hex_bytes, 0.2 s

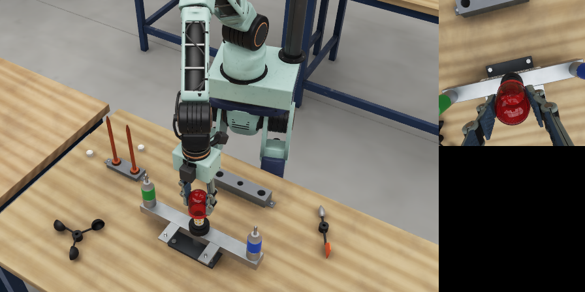R -50 993 800, 0 100 1, 88 0 -48, 50. Base. Camera 1173, 0 71 71, 100 0 0

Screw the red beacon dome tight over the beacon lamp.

7F88088487FF7F97E1AA4800800800
